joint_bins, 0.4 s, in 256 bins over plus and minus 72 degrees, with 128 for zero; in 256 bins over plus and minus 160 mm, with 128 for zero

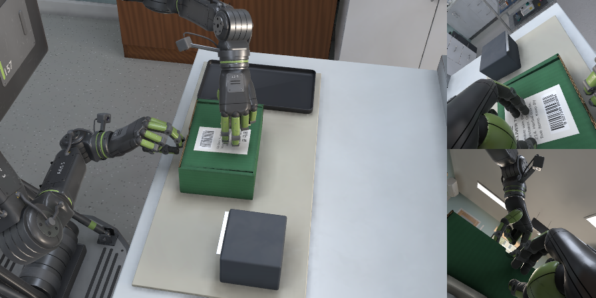R joints 42 25 -102 113 -67 -97 96, 433 -30 58, 93 2 -38, 38 2 93, 14, tips 15 33 125, 24 62 126, 6 61 125, -10 40 66, -21 39 59. L joints 75 18 -67 73 86 -71 -27, 548 -9 100, 0 3 -100, -23 97 3, 35, tips 15 -23 125, 24 -70 125, 5 -76 127, -10 -40 66, -22 -39 59. Torso joints 398. Base. Camera 676 -918 925, -11 71 -69, 99 16 1

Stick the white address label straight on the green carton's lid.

128 128 128 127 128 128 129 36 128 128 128 128 128 128 128 128 128 128 128 128 128 128 128 125 135 127 147 123 129 141 95 128 128 128 128 128 128 128 131 127 128 128 128 128 128 128 128 128 128 128
